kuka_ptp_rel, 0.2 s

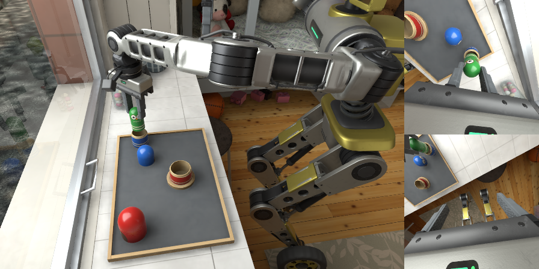R joints 124 17 -94 87 -58 98 -109, 402 -30 330, 0 0 -100, 0 -100 0, 110. L joints 100 16 -110 52 -72 82 -86, 588 145 132, 0 0 -100, 87 -49 0, 36. Torso joints 296. Base. Camera 361 761 612, 4 -75 -66, -100 -8 3

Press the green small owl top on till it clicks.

L: PTP_REL {A1 -0.85, A2 0.43, A3 -0.18, A4 0.95, A5 -0.67, A6 -1.59, A7 0.07}
L: GRIP(23.4)
